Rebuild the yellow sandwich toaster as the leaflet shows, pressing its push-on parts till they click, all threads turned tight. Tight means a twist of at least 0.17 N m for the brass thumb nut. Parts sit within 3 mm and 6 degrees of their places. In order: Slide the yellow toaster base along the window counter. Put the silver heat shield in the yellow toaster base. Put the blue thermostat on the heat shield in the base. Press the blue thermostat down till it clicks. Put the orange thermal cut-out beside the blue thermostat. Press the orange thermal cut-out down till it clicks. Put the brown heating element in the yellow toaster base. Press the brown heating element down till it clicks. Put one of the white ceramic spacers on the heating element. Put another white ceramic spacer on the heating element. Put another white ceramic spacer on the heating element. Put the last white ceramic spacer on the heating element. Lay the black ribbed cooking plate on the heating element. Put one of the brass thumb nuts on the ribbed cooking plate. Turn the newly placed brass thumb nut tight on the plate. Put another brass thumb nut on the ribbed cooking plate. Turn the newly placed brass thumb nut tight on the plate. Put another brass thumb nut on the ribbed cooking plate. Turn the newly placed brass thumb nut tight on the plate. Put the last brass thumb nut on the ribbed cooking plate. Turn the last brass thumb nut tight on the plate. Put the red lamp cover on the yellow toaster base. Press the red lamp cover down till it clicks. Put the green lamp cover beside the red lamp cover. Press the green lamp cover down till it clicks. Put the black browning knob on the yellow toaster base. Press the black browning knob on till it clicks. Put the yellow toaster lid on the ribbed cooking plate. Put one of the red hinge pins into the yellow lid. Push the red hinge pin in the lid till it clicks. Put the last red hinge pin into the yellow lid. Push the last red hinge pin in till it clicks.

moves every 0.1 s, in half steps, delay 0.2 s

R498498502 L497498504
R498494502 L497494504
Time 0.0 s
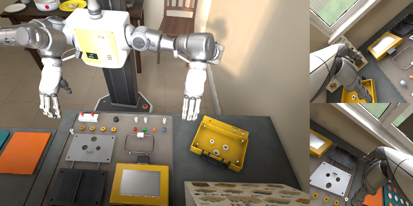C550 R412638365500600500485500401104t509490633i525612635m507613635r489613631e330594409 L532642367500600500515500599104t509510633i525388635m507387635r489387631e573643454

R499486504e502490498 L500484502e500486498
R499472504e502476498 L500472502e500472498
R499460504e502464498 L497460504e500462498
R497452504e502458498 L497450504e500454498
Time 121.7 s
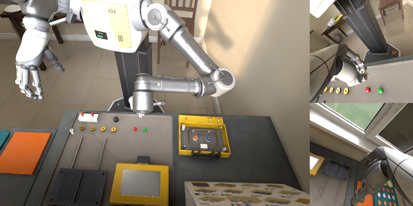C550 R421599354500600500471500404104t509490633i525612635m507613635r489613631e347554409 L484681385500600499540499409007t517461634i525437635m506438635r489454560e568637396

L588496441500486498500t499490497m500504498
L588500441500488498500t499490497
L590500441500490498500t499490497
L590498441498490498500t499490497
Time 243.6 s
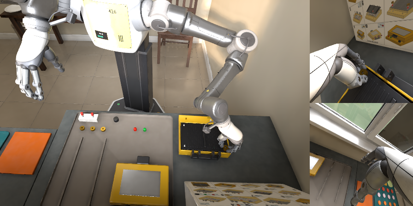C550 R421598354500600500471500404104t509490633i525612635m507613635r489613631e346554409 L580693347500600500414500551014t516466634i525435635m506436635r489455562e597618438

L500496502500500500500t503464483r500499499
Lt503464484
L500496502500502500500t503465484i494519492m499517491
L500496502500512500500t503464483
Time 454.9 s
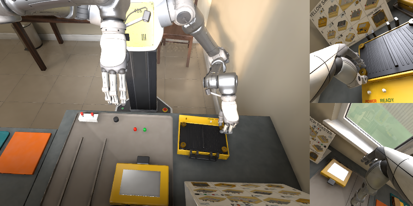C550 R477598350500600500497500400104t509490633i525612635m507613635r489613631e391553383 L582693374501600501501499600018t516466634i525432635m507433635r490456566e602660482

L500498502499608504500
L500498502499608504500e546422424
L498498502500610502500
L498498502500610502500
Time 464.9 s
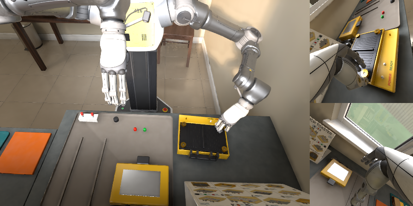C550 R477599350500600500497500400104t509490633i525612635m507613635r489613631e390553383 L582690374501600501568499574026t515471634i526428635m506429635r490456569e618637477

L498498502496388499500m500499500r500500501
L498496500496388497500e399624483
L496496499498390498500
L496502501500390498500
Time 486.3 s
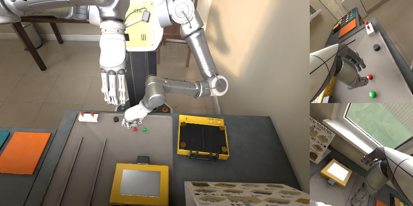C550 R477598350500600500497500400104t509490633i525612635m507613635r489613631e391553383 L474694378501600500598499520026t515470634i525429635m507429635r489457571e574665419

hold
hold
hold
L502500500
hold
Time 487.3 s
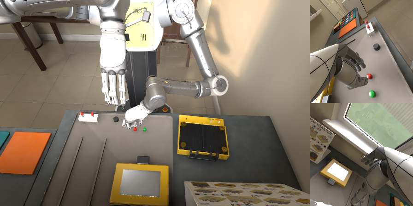C550 R477598350500600500497500400104t509490633i525612635m507613635r489613631e391553383 L475694378500600500598500520026t515470634i525429635m507429635r489457571e574665419

L498538502498502500500
L500522502
hold
hold
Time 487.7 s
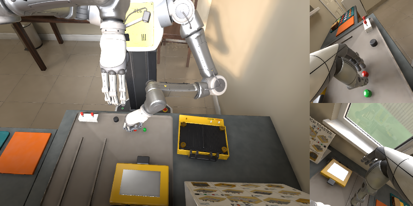C550 R477598350500600500497500400104t509490633i525612635m507613635r489613631e391553383 L474703378500600500598500520026t515470634i525429635m507429635r489457571e574668422

Lt500498500i500501500m500502500
Lt501495500i500505500m500505500
Lt501494500m500505500
Lt501495500i500505500m500505500
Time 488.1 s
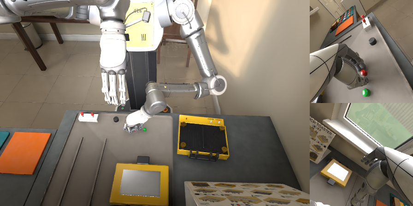C550 R477598350500600500497500400104t509490633i525612635m507613635r489613631e391553383 L475704378500600500598500520024t515469634i525429635m507430635r489457571e574668423

Lt501495500i500505500m500505500
Lt501495500i500505500m500505500
Lt500500499i500501500m500505500
Lt500497499i500502499m500501499
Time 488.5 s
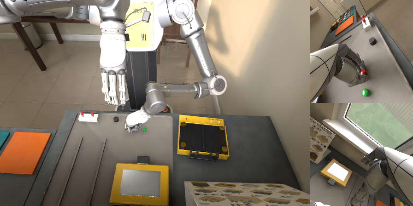C550 R477598350500600500497500400104t509490633i525612635m507613635r489613631e391553383 L475704378500600499598500520012t516464635i525435636m507436636r489457571e574668423

Lt501492497i499503498m500502498r500500499
Lt501489497i499504499m500502498r500500497
L498496502t501490498
L498482502t501492498m499503499r500500497
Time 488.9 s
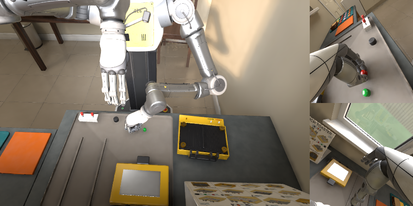C550 R477598350500600500497500400104t509490633i525612635m507613635r489613631e391553383 L475704378500600499598500520010t516463634i525436635m507437635r489457570e574668423

L500466502t500492498i499505498m499504499r500500497
L500458502t500492497r500500497
L498460502t500492497i499505498r500499497
L498476502t500491497r500499497
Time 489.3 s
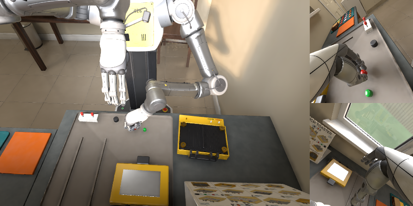C550 R477598350500600500497500400104t509490633i525612635m507613635r489613631e391553383 L475698378500600499598500520009t516462634i525436635m506438635r489457566e575666421

L500490502t500491498r500499497
Lt500491498r500499497
Lt500491497m500503498r500499498
L500496502t500490497i500506499r500499499
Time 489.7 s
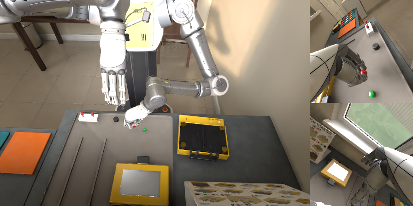C550 R477598350500600500497500400104t509490633i525612635m507613635r489613631e391553383 L475695378500600499598500520009t516462634i525436635m506438635r489456562e575665419

L504480503t500490497r500498499
L512460502500504500500t500490497i499506498
L536444503500512500500t500490497e535464483
L562438505500518500500t500489497i498506498m500504499
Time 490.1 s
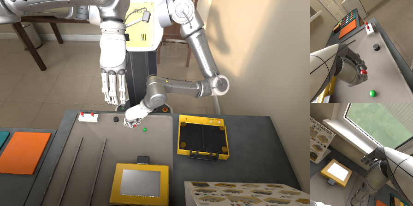C550 R477598350500600500497500400104t509490633i525612635m507613635r489613631e391553383 L475692378500600499598500519008t517462634i526436636m506438635r489454560e575664419

L582446508502524500500t500489497
L594460508502528500500t500489497
L600476507502530500500t500490497
L604490508502530500500t500490496e574436535
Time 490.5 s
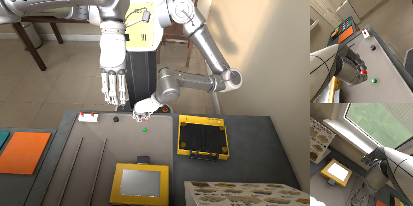C550 R477598350500600500497500400104t509490633i525612635m507613635r489613631e391553383 L492680379500600499600500502008t517461634i525436636m506438635r489453560e592650418

L604496508502530500500t500490496e565442538
L604498510500530498500t500490496e557442537
L604500510500530498500t499490497e548444534
L604500510502532498500t499490497e542448533
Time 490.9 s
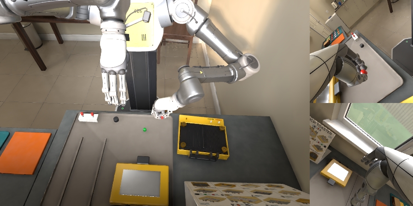C550 R477599350500600500497500400104t509490633i525612635m507613635r489613631e391553383 L512679380499600499598501482008t517461634i525436636m506438635r489453560e603640424

L606500508502532498500t499490497
L604498508500530498500t499489497
L604500508500530498500t499489497
L604500510502530498500t499490497
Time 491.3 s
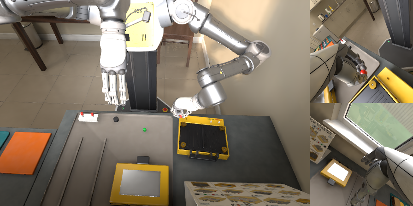C550 R477598350500600500497500400104t509490633i525612635m507613635r489613631e391553383 L534679381499600499592500460008t517462634i525436636m506439635r489453560e613628432

L606500510502532498500t499490497i499507498
L606500508500532498500t499490497
L604506508500528498500t499490497m500503499
L602516509502526498500t499490497
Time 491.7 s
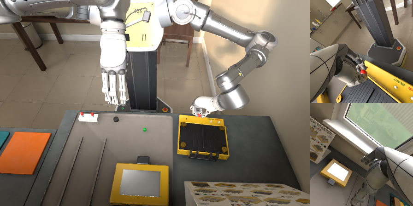C550 R477598350500600500497500400104t509490633i525612635m507613635r489613631e391553383 L557679383499600499580500441008t517462634i526436636m506439635r489453560e619619438

L594532510502522498500t499489497
L580544508500518498500t499490497
L550550506t499489496
L522548503501504496500t499490496m500503498
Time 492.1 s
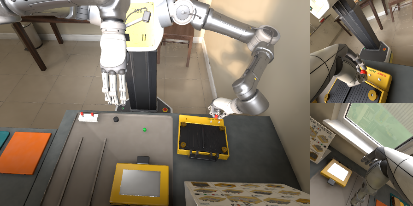C550 R477598350500600500497500400104t509490633i525612635m507613635r489613631e391553383 L577684384498600500569501427008t517462634i526436636m506438635r489453560e621615442

L506528503t499490496
L499510504t498490497
Lt498490497
Lt498490497
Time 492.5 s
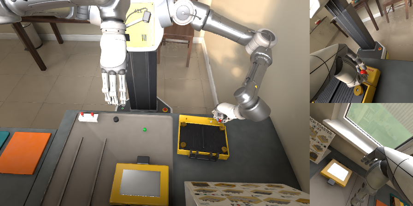C550 R477598350500600500497500400104t509490633i525612635m507613635r489613631e391553383 L582692384499600500566501425008t517462634i526436636m507438635r489453560e620620443

Lt498489497
Lt498490497
Lt498490497i499507497
L498500502t498490497
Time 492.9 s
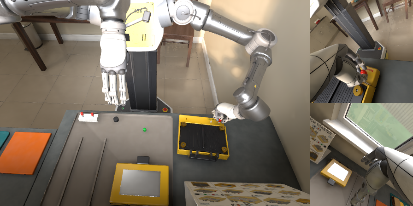C550 R477598350500600500497500400104t509490633i525612635m507613635r489613631e391553383 L582692385500600500566500425008t517462634i526436636m507438635r489453560e620620443

Lt498489497
L498502502t498489497m500502499
L500502502t498489496i498506498
L500504502t498489496
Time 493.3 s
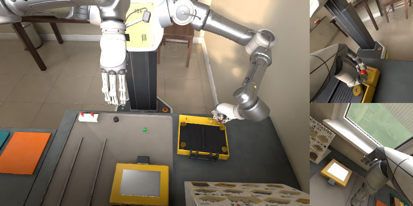C550 R477598350500600500497500400104t509490633i525612635m507613635r489613631e391553383 L582692385500600500566500425008t516462634i526437635m507439634r489453560e620620443

L498504502t498489497
L498504502t498490497
L498502502t498490497
Lt498489497
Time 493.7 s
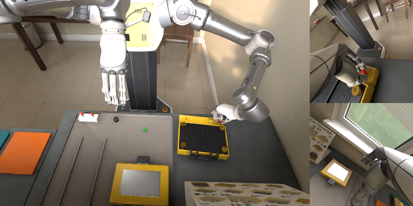C550 R477598350500600500497500400104t509490633i525612635m507613635r489613631e391553383 L582694384500600500566500425008t516462634i525437635m507438635r489453560e620621443

Lt498489497
Lt498489497
Lt498489496
Lt498489496
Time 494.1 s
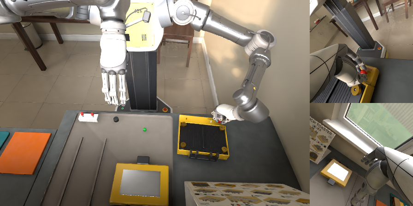C550 R477598350500600500497500400104t509490633i525612635m507613635r489613631e391553383 L582694384500600500566500425008t516462634i525437635m507438635r489453560e620621442

Lt498490497
L497496504t497490497
Lt497490497
Lt497489497
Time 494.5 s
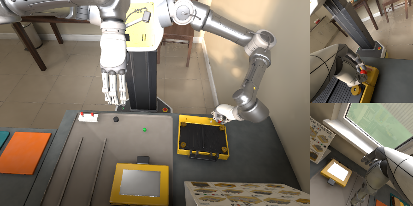C550 R477598350500600500497500400104t509490633i525612635m507613635r489613631e391553383 L582694385500600500566500425008t516462634i525437635m507438635r489453560e620621443

Lt497489497
Lt497489497m500502500
Lt497489497
L498500502t497489496
L497502504t497489496
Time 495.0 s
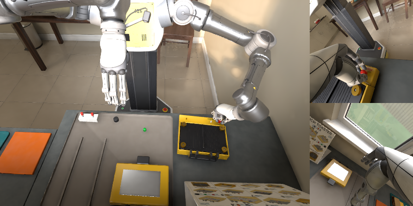C550 R477598350500600500497500400104t509490633i525612635m507613635r489613631e391553383 L582694385500600500566500425008t516462635i525436635m507438635r489453560e620621443

L497502504t497489496
Lt497489497
Lt497489497
Lt497489497
